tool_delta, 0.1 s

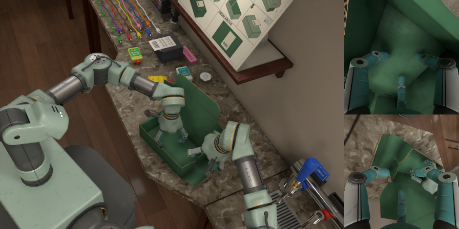R 170 931 595, -23 91 34, -60 -41 69, 61, tips 0 -37 140, 34 19 140, -34 19 140. L 59 1059 746, 1 100 1, -21 0 98, 66, tips 0 41 145, 35 -19 144, -37 -21 145. Base. Camera 1075, 5 77 63, 100 -7 0

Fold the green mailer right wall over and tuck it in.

R525452486511488499501t500499501i500500500m500500500 L502501515500501500508t500504501i504497502m498499501 B500500500
